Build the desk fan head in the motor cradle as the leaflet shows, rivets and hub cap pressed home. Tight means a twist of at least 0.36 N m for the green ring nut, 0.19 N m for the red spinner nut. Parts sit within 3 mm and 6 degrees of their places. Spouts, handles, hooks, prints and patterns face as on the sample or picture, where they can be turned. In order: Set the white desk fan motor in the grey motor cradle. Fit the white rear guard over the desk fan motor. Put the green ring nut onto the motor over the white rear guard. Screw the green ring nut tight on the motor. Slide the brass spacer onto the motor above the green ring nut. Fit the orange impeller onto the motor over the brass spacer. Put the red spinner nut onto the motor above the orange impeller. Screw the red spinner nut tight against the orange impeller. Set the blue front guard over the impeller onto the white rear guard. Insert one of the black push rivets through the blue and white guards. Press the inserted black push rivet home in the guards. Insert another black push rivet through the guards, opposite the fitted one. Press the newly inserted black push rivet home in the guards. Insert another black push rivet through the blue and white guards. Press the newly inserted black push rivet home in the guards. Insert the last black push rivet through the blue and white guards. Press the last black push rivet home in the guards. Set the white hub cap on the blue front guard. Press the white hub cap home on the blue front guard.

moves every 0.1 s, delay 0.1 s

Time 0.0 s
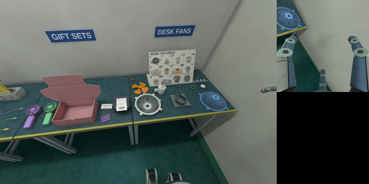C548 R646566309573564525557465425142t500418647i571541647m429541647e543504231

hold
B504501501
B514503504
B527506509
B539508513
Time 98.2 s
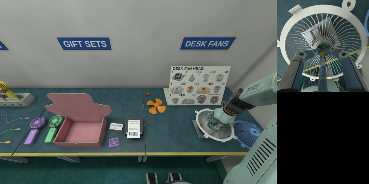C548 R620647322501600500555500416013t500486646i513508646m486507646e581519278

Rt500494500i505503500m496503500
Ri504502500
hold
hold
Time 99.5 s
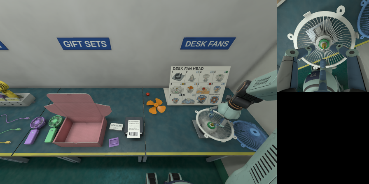C548 R619634323501600501555500416048t500468646i528516646m473516647e575514271

R466498523
R458507527
R453512530
R451513531
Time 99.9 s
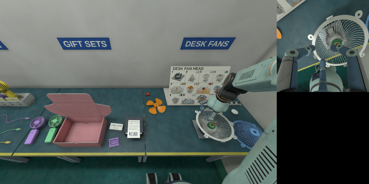C548 R604632332501600500555500416048t500468646i528516646m473516647e570514273

R451513531
R452513531501499501500
R451513531
R451513531
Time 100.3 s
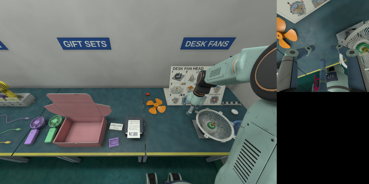C548 R583638346501600500555500417048t500468646i528516646m473516647e565518281

R452513531
R452513531500499500500
R452513531
R453515530
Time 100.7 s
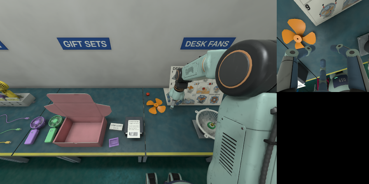C548 R561643359501600500556499417048t500468646i528516646m473516647e558525292

R459519526501500501500
R467522521
R479523514
R488521508
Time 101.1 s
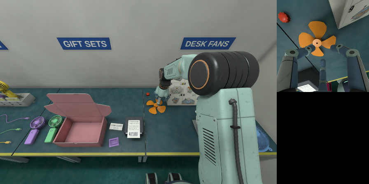C548 R543651371501600500556500417048t500468646i528516646m473516647e550535302

R495516504
R498510501
R500505500
hold
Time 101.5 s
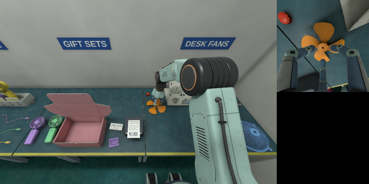C548 R539658373500600500556500417048t500468646i528516646m473516647e548540306

hold
hold
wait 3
R500505500
R500510500500499500500
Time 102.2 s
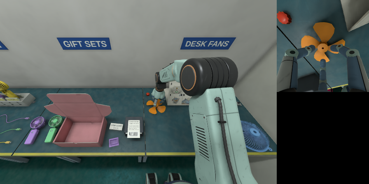C548 R540659373500600501556500417048t500468646i528516646m473516647e548541306

R500514500
R500516500
R500513500
R500509500
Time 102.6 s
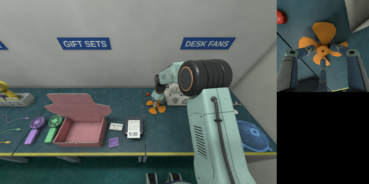C548 R540664373500600500557500418048t500468646i528516646m473516647e548544308

hold
hold
Rm499500500
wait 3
Rm499500501
hold
hold
Rt500505500i496498500m504498500
hold
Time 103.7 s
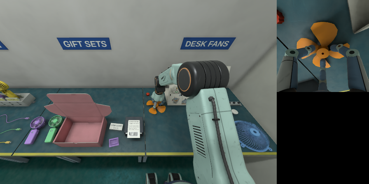C548 R540667373500600500557500418048t500468646i528516646m472516647e548545309

Ri496498500m505498500
R500501500t500505500i496498500m504498500
Ri496498500m504498500
Rt500504500i496498500m505498500
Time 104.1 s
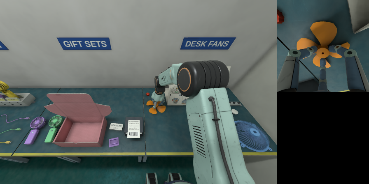C548 R539667373500600500557500418037t500475646i523513646m476513647e548545309

Rt500499500i496498500m505498500
Rt500499500i501500500m505498500
Rm505498500
Rt500506498i492496497m507496497
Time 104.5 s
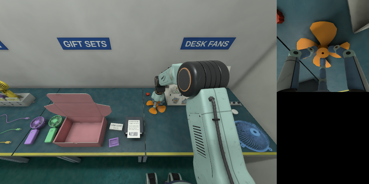C548 R539666373500600500557500418034t500474647i522513647m479511647e548545309

Rt500519492i476486487m523488487
Rt500530484i464479474m534481474
Rt500532481i461478469m537479470
Rm536480471
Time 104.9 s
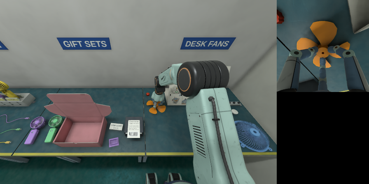C548 R540667373500600500557500418028t500477646i520512646m482510645e548545309

Ri462477470
hold
hold
R500497500
R501493498500499500500
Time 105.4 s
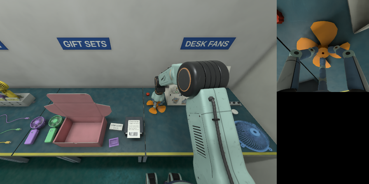C548 R540667373500600500557500418028t500478645i520512646m482510645e548545309

R504484494500497500500
R508476489500494500500
R513467482500491500500
R517461477500488500500
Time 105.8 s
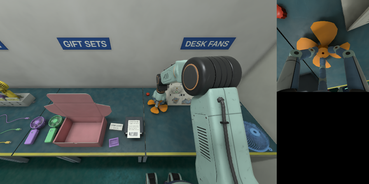C548 R542659369500600501562500422028t500478645i520512646m482510645e549539305

R521458472500485500500
R525459470499484500500
R531465471499484500500
R536472472499484500500
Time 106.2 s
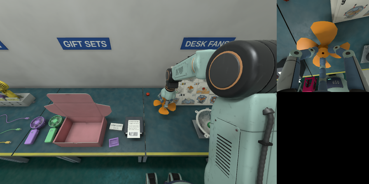C548 R552641357500600501578501438028t500478645i520512646m482510645e554524291

R543480473499484499500
R549486473499484499500i463476469m536481472
R551490474499484500500
R552491475499484500500
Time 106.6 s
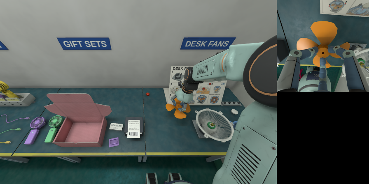C548 R572632345500600501591500458028t500478645i520512646m482510645e560516278

R553492475499483499500
R553492475500483499500
R552492475500484500500
R552492475499484499500
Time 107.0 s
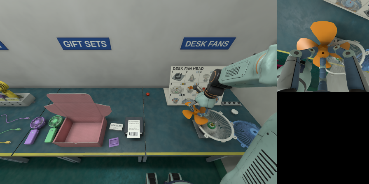C548 R595629334500600501598500482028t500478645i520512646m482510645e566513271

R549494476499485499500
R544496479500487499500
R534500484500489499500
R524503489499492499500
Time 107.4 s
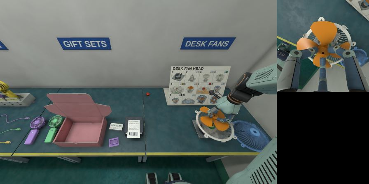C548 R615626324500600501600499504028t500478645i520512646m482510645e571512268

R513505494
R505505498500499500500
R501503500500499500500
R500501500
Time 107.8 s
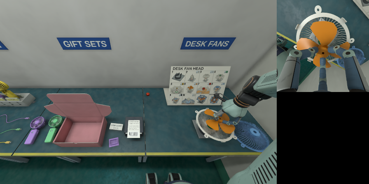C548 R621628321501600501600499509028t500478645i520512646m482510645e574513268

hold
hold
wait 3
R500502500500502499500
R499505500
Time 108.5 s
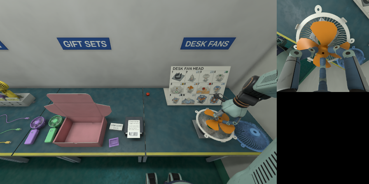C548 R621629321501600500600499509028t500478645i520512646m482510645e574513269

R499507500500502499500
R500507500
R500505500
R500503500
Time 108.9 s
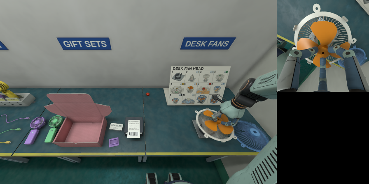C548 R620632321502600500600498507028t500478645i520512646m482510645e575514270

R500502500
Ri462475468m536482473
hold
hold
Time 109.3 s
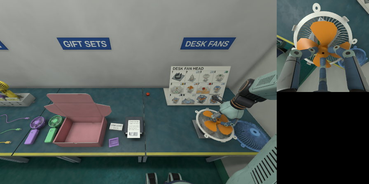C548 R620632321502600500600498507028t500478645i520512646m482510645e575514270

hold
R500502500
R500505500
R500509500
R500512500
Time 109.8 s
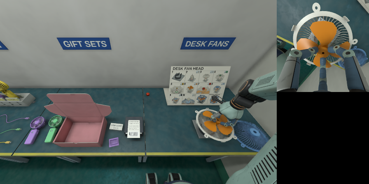C548 R620633321502600500600498507028t500478645i520512646m483510645e576514271

R500513500
R499512500
R499509500i462476468m535481474
R500505500
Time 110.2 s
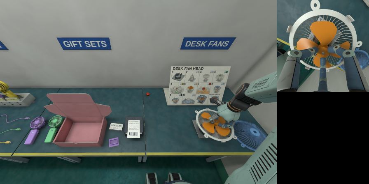C548 R620639321502600500600498507028t500478645i520512646m483510645e577516273

R500502500
hold
R500500500
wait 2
Rt500516492i478486487m519489489
Rt500500501i499500500m501500500
Rt500498500i502501500m498501500
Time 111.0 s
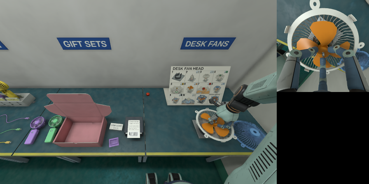C548 R620640321502600500600498507029t500477646i521512646m482510645e578517274

Rt500496500i503502500m497502500
Rt500495500i504502500m494503500
Rt500494500i504502500m494504500
Rt500497500
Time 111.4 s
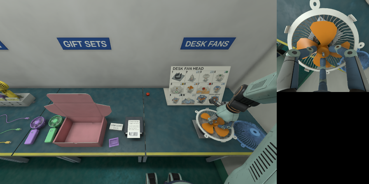C548 R620640321502600500600498507039t500472646i525514646m477513646e578517274

Rt500499500i501501500m498501501
hold
hold
R500497500t500501500i497498499m502498499
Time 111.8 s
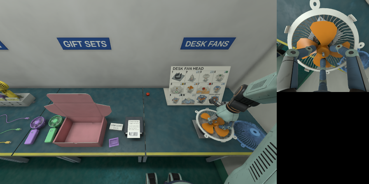C548 R620640321502600500600498507044t500470646i526515646m474515647e578517274

R500492500t500506498i491495497m508495497
R499486501t500511496i486492494m514492494
R497481502500499500500t500499501i502501501m498502501
R491481507500497500500i507504503
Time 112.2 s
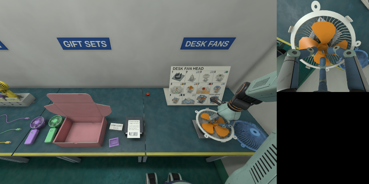C548 R620636322502600501600498507025t500477644i517510643m483509643e577515272

R483485514500495500500
R473493523500492500500m496502501
R464502531500489501500
R458509536499487501500
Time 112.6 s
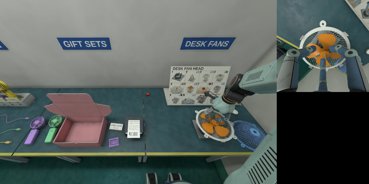C548 R611631330502600501599497517042t500471647i525515646m475515646e572514271

R455512538500486500500
R454512538500486501500
R454512539500486501500
R455512539501487501500
